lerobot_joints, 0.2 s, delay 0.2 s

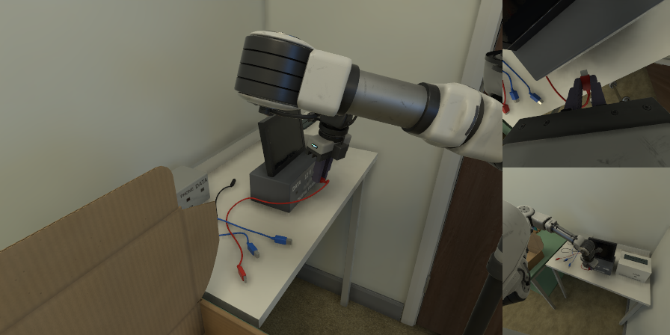R joints -23 107 101 134 -84 -71 -79, 542 -237 89, 18 -4 -98, -53 -84 -6, 16. Torso joints 627. Base. Camera 456 534 520, 30 -83 -46, -95 -31 -4
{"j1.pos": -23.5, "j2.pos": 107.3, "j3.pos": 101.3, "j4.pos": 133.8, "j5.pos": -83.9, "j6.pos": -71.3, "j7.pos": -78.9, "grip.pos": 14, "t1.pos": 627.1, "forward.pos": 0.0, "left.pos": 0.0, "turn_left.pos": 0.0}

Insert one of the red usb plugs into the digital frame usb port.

{"j1.pos": -18.0, "j2.pos": 106.9, "j3.pos": 101.5, "j4.pos": 130.7, "j5.pos": -85.1, "j6.pos": -74.9, "j7.pos": -95.4, "grip.pos": 6, "t1.pos": 626.8, "forward.pos": 0.1, "left.pos": 0.0, "turn_left.pos": 0.0}
